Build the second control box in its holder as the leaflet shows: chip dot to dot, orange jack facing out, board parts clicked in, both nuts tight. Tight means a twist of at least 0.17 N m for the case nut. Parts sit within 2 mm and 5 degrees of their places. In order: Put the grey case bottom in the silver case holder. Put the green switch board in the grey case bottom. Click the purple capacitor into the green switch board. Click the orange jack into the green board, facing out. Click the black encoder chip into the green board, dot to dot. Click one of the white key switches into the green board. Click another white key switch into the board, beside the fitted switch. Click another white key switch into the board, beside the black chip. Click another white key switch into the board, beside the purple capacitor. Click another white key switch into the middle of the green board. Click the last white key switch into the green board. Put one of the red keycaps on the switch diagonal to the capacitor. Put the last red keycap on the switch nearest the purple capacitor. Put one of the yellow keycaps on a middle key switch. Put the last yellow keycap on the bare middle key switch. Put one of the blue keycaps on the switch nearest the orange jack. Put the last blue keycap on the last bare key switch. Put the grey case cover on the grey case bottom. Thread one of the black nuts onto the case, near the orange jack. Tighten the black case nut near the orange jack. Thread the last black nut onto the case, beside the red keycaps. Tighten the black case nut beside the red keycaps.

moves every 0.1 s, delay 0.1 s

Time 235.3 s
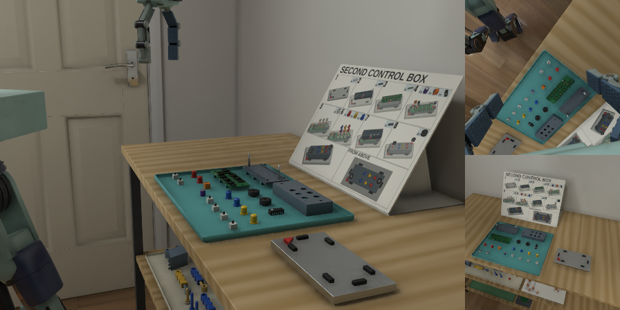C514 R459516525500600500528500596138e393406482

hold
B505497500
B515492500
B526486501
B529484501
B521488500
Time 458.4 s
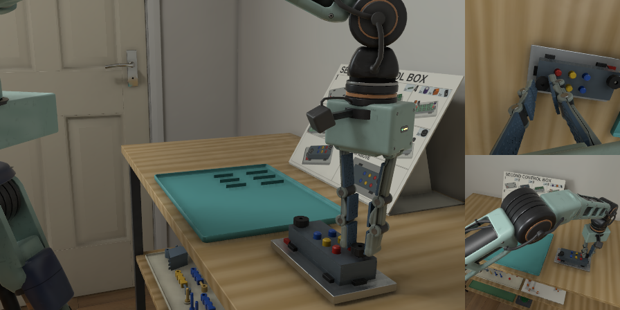C514 R544567404500600500436500577024e464465424

R500501500500554500500
R500500500500554500500
R500500500500554500500
R500501500500553500500
R500501500500554500500
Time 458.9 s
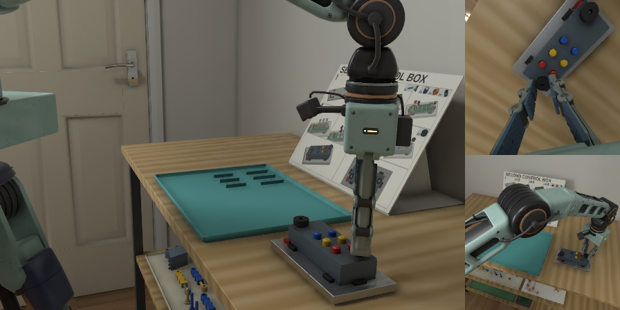C514 R544567404500600500532500595024e466465428

R500501500500552500500
R500501500500553500500
R500501500500553500500
R500501500500554500500
R500501500500554500500
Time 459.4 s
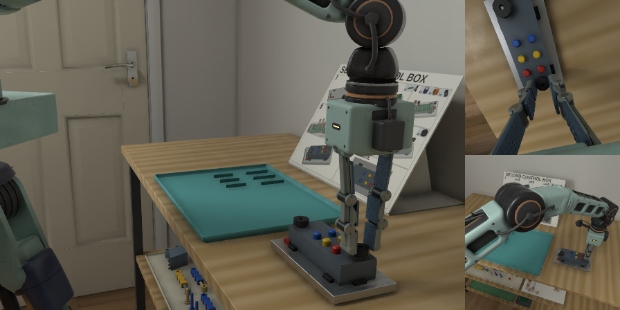C514 R544567404500600500597500525024e467465433

R500501500500554500500
R500501500500554500500
R500501500500553500500
R500500500500553500500
R500500500500554500500
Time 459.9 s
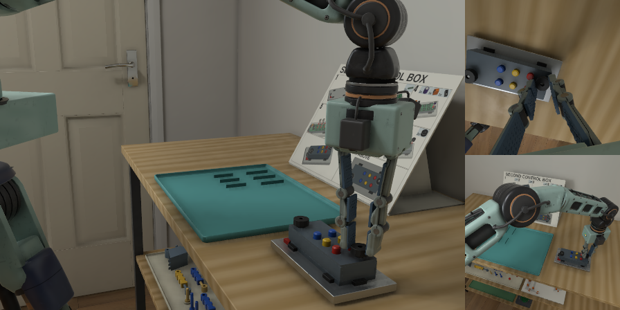C514 R544567404500600500572500431024e469466438

R500501500500553500500
R500501500500554500500
R500500500500550500500
R501500500500530500500
R501500500500511500510
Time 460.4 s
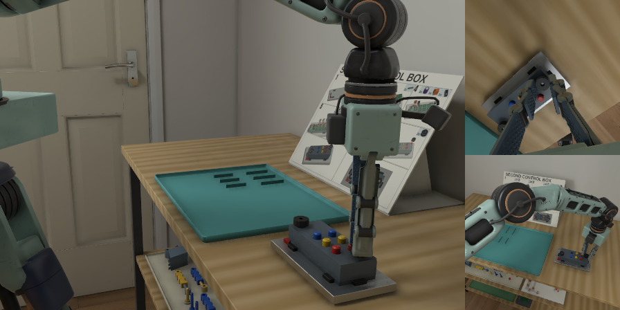C514 R544567404500600500486500401024e470467442

R500500500500502500509
R500500500
hold
R500500500500496500500
R500500500500478500500
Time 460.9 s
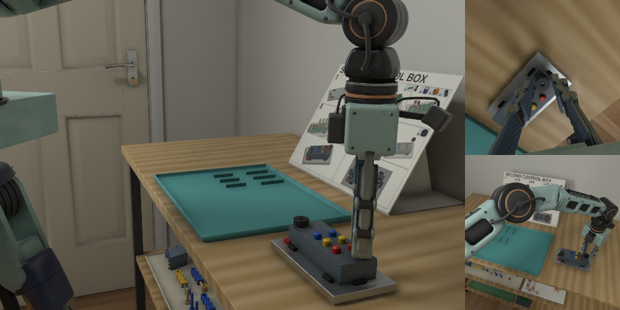C514 R544567404500600500482500402033e470468442

R500499500500460500500
R500499499500451500500
R500499499500449500500
R500499500500448500500
R500500500500449500500
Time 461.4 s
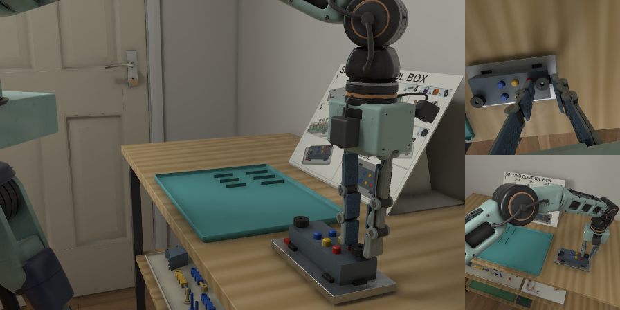C514 R544567404500600500557500418033e469467439

R500500500500449500500
R500500500500449500500
R499500500500449500500
R500500500500449500500
R500500500500449500500
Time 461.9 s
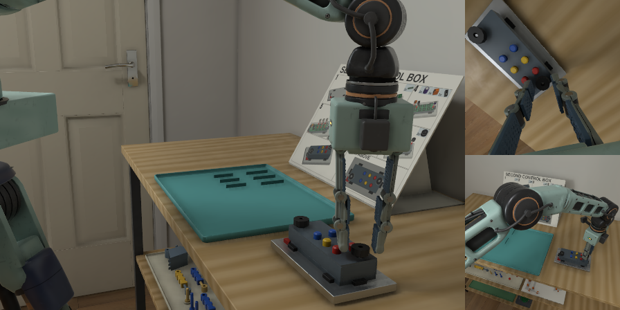C514 R544567404500600500600500500033e468465435

R500500500500449500500
R500500500500449500500
R500500500500450500500
R500500500500450500500
R500500500500450500500
